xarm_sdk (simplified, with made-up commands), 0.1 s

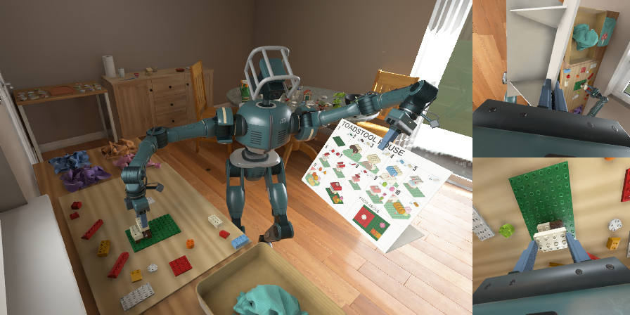R 442 -576 98, 0 0 -100, 89 45 0, 57. L 542 279 430, 13 -48 -87, 24 -83 50, 3. Base. Camera 1244 -352 828, -85 15 -50, 15 99 3
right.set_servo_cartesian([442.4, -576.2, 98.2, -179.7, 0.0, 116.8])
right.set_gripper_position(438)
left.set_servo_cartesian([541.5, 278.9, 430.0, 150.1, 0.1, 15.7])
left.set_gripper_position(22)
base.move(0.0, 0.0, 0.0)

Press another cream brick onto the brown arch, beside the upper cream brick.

right.set_servo_cartesian([442.3, -576.2, 98.4, -179.7, 0.0, 116.8])
right.set_gripper_position(353)
left.set_servo_cartesian([541.3, 278.9, 431.0, 149.8, 0.1, 15.7])
left.set_gripper_position(0)
